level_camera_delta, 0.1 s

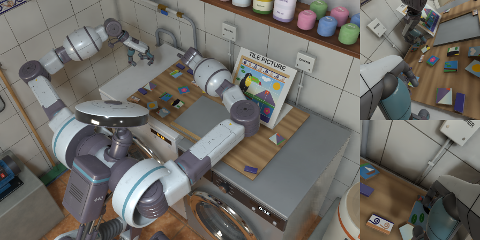R 52 1243 1447, 2 100 1, 77 -2 63, 30, tips 24 23 135, 24 92 135, 9 55 78. L -300 1168 1520, 0 100 1, -100 0 4, 37, tips 23 -18 142, 23 -98 144, 8 -54 93. Base. Camera 1314, -6 73 68, 100 8 0

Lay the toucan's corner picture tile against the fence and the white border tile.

R498495439499463501485t500508498i501492498m500500500 L500501500500500500499t500499500i500500500m500500499 B500500500
